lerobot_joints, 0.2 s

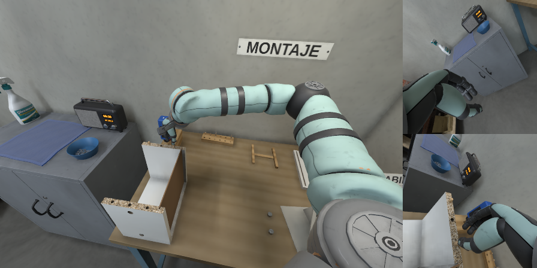R joints 87 67 -76 112 87 -80 90, 509 -168 227, 0 1 -100, 100 9 0, 15, tips 13 26 104, 20 54 105, 6 53 105. L joints 58 112 -76 67 -51 70 99, 368 659 248, 0 1 -100, -95 32 0, 16, tips 12 -25 105, 20 -54 105, 5 -54 105. Torso joints 321. Base. Head -30 35. Camera 90 -39 585, 68 -41 -61, -50 -87 3
{"right_j1.pos": 86.8, "right_j2.pos": 66.6, "right_j3.pos": -75.7, "right_j4.pos": 112.4, "right_j5.pos": 87.0, "right_j6.pos": -79.7, "right_j7.pos": 89.8, "right_grip.pos": 18, "right_thumb_x.pos": 12.9, "right_thumb_y.pos": 26.2, "right_thumb_z.pos": 104.4, "right_index_x.pos": 20.1, "right_index_y.pos": 53.6, "right_index_z.pos": 105.4, "right_middle_x.pos": 5.5, "right_middle_y.pos": 53.5, "right_middle_z.pos": 104.8, "left_j1.pos": 58.0, "left_j2.pos": 111.7, "left_j3.pos": -75.9, "left_j4.pos": 67.1, "left_j5.pos": -51.2, "left_j6.pos": 69.6, "left_j7.pos": 99.0, "left_grip.pos": 20, "left_thumb_x.pos": 12.4, "left_thumb_y.pos": -24.8, "left_thumb_z.pos": 104.8, "left_index_x.pos": 19.9, "left_index_y.pos": -53.6, "left_index_z.pos": 105.2, "left_middle_x.pos": 5.3, "left_middle_y.pos": -53.7, "left_middle_z.pos": 105.5, "t1.pos": 320.8, "forward.pos": 0.0, "left.pos": 0.0, "turn_left.pos": 0.0, "pan.pos": -29.9, "tilt.pos": 35.1}

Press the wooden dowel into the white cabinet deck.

{"right_j1.pos": 86.7, "right_j2.pos": 66.9, "right_j3.pos": -75.8, "right_j4.pos": 113.1, "right_j5.pos": 86.5, "right_j6.pos": -79.9, "right_j7.pos": 90.3, "right_grip.pos": 30, "right_thumb_x.pos": 11.9, "right_thumb_y.pos": 16.2, "right_thumb_z.pos": 106.3, "right_index_x.pos": 20.1, "right_index_y.pos": 53.8, "right_index_z.pos": 105.4, "right_middle_x.pos": 5.5, "right_middle_y.pos": 53.6, "right_middle_z.pos": 104.7, "left_j1.pos": 58.2, "left_j2.pos": 111.7, "left_j3.pos": -75.7, "left_j4.pos": 67.1, "left_j5.pos": -51.6, "left_j6.pos": 69.7, "left_j7.pos": 99.3, "left_grip.pos": 20, "left_thumb_x.pos": 12.6, "left_thumb_y.pos": -24.8, "left_thumb_z.pos": 104.8, "left_index_x.pos": 19.9, "left_index_y.pos": -54.1, "left_index_z.pos": 105.1, "left_middle_x.pos": 5.3, "left_middle_y.pos": -54.2, "left_middle_z.pos": 105.5, "t1.pos": 320.0, "forward.pos": 0.1, "left.pos": 0.0, "turn_left.pos": 0.0, "pan.pos": -29.8, "tilt.pos": 35.0}
